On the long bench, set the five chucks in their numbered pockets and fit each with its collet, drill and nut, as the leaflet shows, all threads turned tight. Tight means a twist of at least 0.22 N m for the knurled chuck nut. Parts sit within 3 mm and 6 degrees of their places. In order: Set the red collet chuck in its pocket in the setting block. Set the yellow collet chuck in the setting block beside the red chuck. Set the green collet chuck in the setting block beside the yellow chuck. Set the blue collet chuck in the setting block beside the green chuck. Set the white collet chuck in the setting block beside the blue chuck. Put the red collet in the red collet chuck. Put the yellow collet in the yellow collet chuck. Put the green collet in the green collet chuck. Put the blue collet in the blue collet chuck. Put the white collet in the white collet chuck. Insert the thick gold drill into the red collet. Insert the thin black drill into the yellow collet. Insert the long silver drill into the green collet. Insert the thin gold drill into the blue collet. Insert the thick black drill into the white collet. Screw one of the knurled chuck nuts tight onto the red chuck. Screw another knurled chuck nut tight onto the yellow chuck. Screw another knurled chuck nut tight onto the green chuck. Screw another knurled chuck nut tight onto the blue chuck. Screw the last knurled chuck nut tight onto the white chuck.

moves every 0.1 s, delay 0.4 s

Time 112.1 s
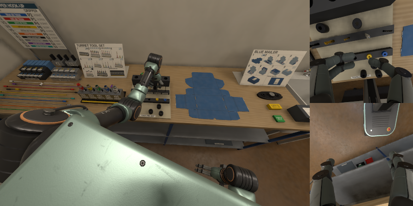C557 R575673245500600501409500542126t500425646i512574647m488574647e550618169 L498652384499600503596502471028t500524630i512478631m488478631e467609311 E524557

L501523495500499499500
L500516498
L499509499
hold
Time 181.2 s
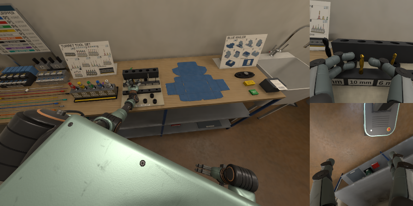C557 R575673246500600501409500542126t500425646i512574647m488574647e551618169 L450667422490505599600500510028t500524629i512478631m488478630e442622298 E524557

Li500505500m500505500
L500499499t500497500i500505500m500505500
Li500505500m500505500
Lt500497500i500505500m500505500
Lt500497500i500505500m500505500
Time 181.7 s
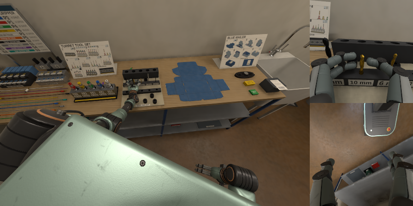C557 R575673246500600501409500542126t500425646i512574647m488574647e551618169 L450667422490505599600500510019t500519629i512482631m488482630e442621298 E524557

Lt500496500i500505500m500505500
Lt500496500i500505500m500505500
Lt500501500i500502500m500499500
Lt500499499i500501499m500501499
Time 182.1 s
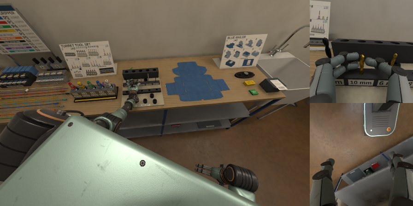C557 R575673245500600501409500542126t500425646i512574647m488574647e551618169 L450667422490505599600500510011t500516629i512487631m488488630e442621298 E524557

Lt500497497i500502498m500503498
L500496499
L500491499t500496498i500503499
L499485499
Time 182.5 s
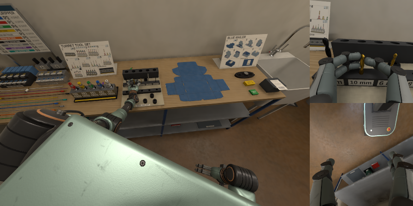C557 R575673245500600501409500542126t500425646i512574647m488574647e551618169 L450667422490505599600500510008t500515630i512491631m488490631e442621298 E524557

L500481499
L500481499
L500485499
L500491498
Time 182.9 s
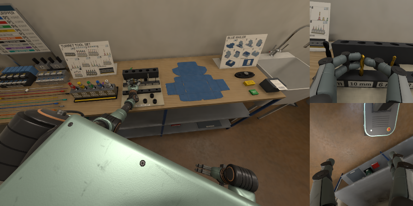C557 R575673245500600501409500542126t500425646i512574647m488574647e551618169 L450665422490505599600500510006t500514629i512491631m488491631e442622297 E524557

L499493497
L496493495
L492490492500501500500
L486484485500502500500
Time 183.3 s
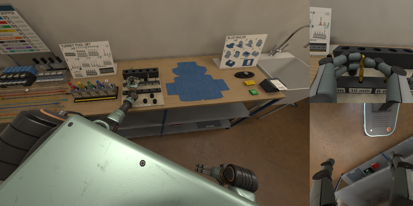C557 R575673246500600501409500542126t500425646i512574647m488574647e551618170 L450659422490505599600500510006t500514629i512491631m488490631e439623293 E524557

L479476478500504500500
L474470472501505500500
L471466468501505500500
L470465467500505500500
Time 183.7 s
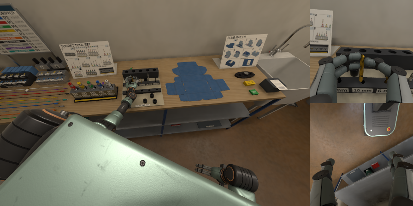C557 R575673245500600501409500542126t500425646i512574647m488574647e550618169 L448655420491506599600500509006t500514629i512491631m488490631e435624290 E524557

L470464468500505500500
L472466469501505500500
L474469472501504500500
L477472476501504500500
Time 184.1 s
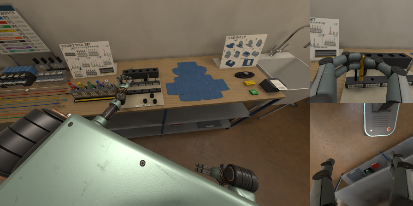C557 R575673246500600501409500542126t500425646i512574647m488574647e551618170 L437643408498506600600500502006t500514629i512491631m488490631e416622278 E524557

L483478482
L489485487501502500500
L494491493
L497494497
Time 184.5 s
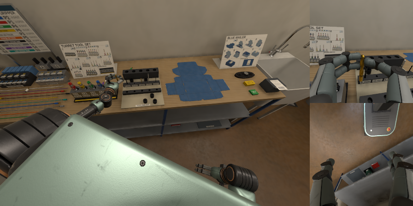C557 R576673246500600501409500542126t500425646i512574647m488574647e551618170 L426630396505506600600501495006t500514629i512491631m488490631e388604273 E524557

hold
hold
hold
B499503501
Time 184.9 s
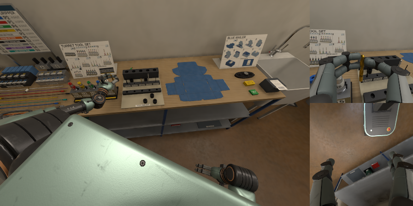C557 R576673246500600501409500542126t500425646i512574647m488574647e551618170 L422625391508506600600501492006t500514629i512491631m488490631e376584277 E524557

B497512506
B494525513
B490539519
B487550524
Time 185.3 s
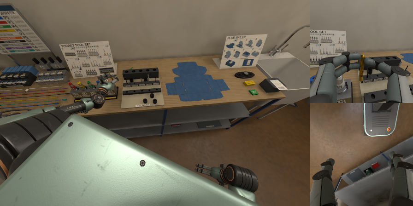C557 R576673246500600501409500542126t500425646i512574647m488574647e551618170 L422625391508505600600501492006t500514629i512491631m488490631e375583278 E524557

L491502500t500498500i500503498 B486557528
B485560530
B485560529
B486554527
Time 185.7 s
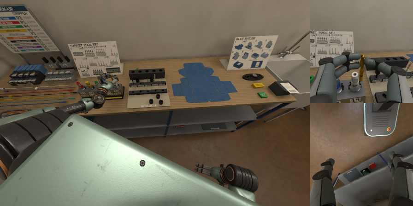C557 R574673246500600501409499542126t500425646i512574647m488574647e550618169 L421624391507505600600501493006t500514629i512491631m488490631e375583278 E524557

L505497497500500500500 B487548524
B491536518
B494525512
Lt500496498 B498511506
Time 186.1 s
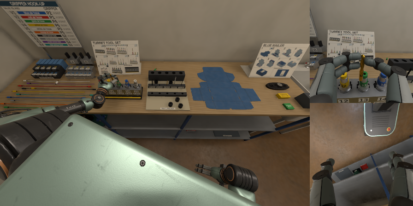C557 R576673245501600501409500542126t500425646i512574647m488574647e555618168 L422625391508505600600500492006t500515630i512491630m488491630e380583278 E524557

hold
hold
hold
hold
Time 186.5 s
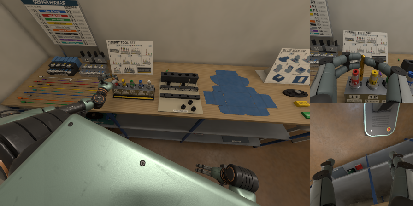C557 R577672245501600501409501542126t500425646i512574647m488574647e555618169 L423625391508505600600500492006t500515630i512491630m488491630e378583278 E524557

hold
hold
hold
hold
